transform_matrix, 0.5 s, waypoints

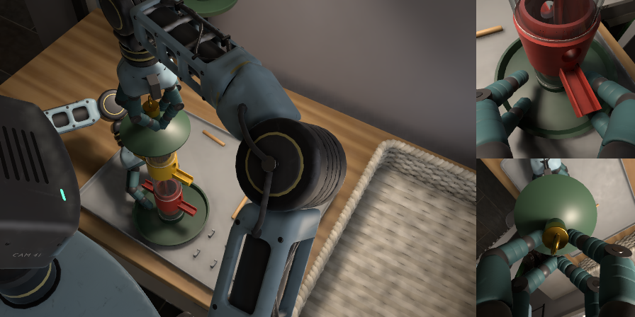R 370 91 360, 0 0 -100, 82 -57 0, 19, tips 18 -18 130, 19 17 130, -19 6 130, -19 -3 130. L 395 143 36, -27 -72 -64, -94 35 0, 60, tips 19 38 131, 19 -38 131, -19 -38 131, -19 38 131. Base. Camera -5 -303 970, 50 31 -81, 54 -84 1
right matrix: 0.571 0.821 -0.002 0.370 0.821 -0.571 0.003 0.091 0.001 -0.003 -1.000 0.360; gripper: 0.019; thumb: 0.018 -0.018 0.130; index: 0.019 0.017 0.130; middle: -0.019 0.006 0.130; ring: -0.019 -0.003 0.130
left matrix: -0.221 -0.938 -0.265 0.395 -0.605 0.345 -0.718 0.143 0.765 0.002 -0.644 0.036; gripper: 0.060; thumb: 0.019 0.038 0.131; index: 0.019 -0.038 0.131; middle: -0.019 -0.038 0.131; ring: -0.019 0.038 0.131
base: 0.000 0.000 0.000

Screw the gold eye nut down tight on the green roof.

right matrix: 0.914 0.406 -0.001 0.364 0.406 -0.914 0.009 0.099 0.003 -0.008 -1.000 0.360; gripper: 0.004; thumb: 0.019 0.011 0.114; index: 0.019 -0.024 0.102; middle: -0.019 -0.033 0.096; ring: -0.019 0.036 0.095
left matrix: -0.223 -0.939 -0.260 0.394 -0.607 0.343 -0.717 0.142 0.763 -0.002 -0.646 0.029; middle: -0.019 -0.038 0.132; ring: -0.019 0.041 0.132
